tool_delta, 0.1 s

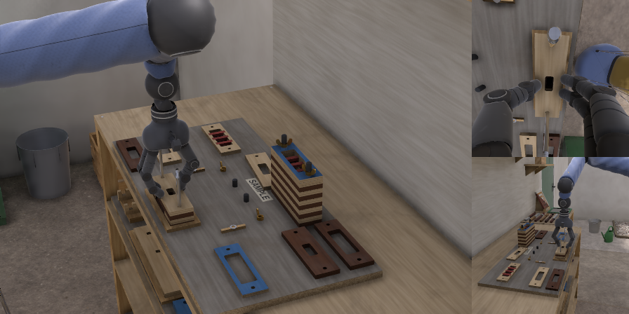R -186 939 1637, 0 100 1, -94 0 -35, 34, tips 0 -28 177, 15 28 178, -15 28 178. Base. Camera 1025, -1 47 88, 100 3 0

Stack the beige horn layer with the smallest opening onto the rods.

R500500501500500500507t500495500i500504500m500504500
